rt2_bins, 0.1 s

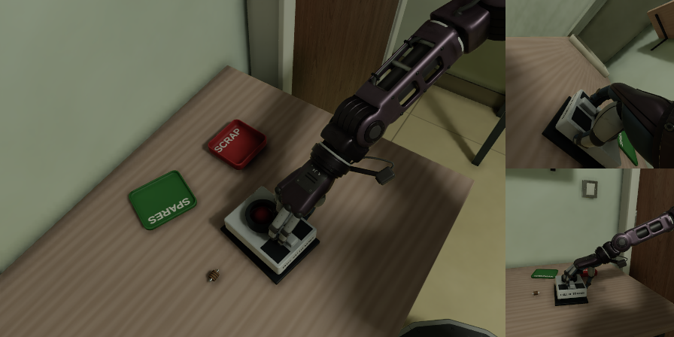R 490 -104 53, 20 23 -95, 44 85 29, 53, tips 11 6 105, 19 72 105, 5 72 105, -9 36 47, -18 35 43. Base. Camera 430 203 664, 21 -54 -82, -95 -31 -4

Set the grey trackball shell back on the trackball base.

0 129 128 127 126 127 125 134 128 128 128 128 128 128 128 128 128 128 128 128 128 128 128 128 128 128
